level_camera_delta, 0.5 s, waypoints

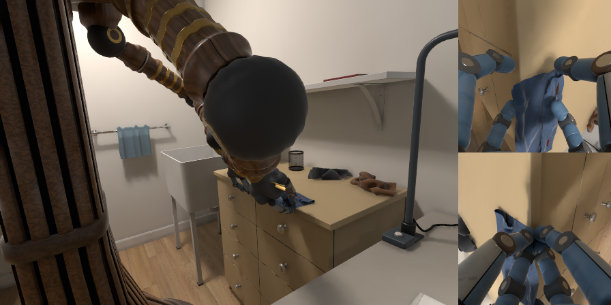R 180 334 742, 59 73 34, -80 48 36, 1, tips 0 -11 182, 12 0 183, 2 10 184, -11 -2 184. L 99 323 945, 53 79 31, 13 -44 89, 79, tips 0 49 179, 49 0 179, 0 -50 179, -50 0 179. Base. Camera 494, -1 18 98, 100 7 0

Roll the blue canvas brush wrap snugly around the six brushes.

R500500500500500500499t500515492i481499490m498479489r521502490 L500504495492508495478t500488500i489500500m500511500r509500500
